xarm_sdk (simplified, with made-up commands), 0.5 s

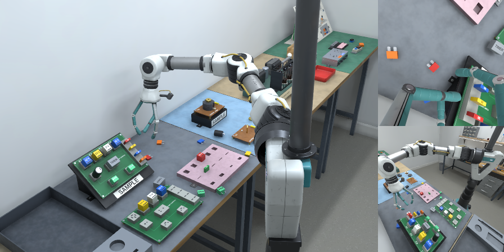R 532 -567 134, 7 17 -98, 38 91 18, 59, tips 0 32 176, 33 19 200, -33 19 200. Base. Camera 147 977 1118, 12 -85 -52, -99 -13 -2
arm.set_servo_cartesian([532.4, -567.0, 134.0, 169.4, -0.1, 157.3])
arm.set_gripper_position(288)
arm.move_thumb(0.0, 32.5, 176.0)
arm.move_index(33.0, 18.8, 200.0)
arm.move_middle(-32.6, 18.7, 199.9)
base.move(0.0, 0.0, 0.0)

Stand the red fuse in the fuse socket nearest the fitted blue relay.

arm.set_servo_cartesian([533.2, -573.8, 55.5, 179.5, 0.2, 140.5])
arm.set_gripper_position(289)
arm.move_thumb(0.0, 32.6, 175.9)
arm.move_index(33.5, 18.5, 200.7)
arm.move_middle(-33.4, 18.1, 200.7)
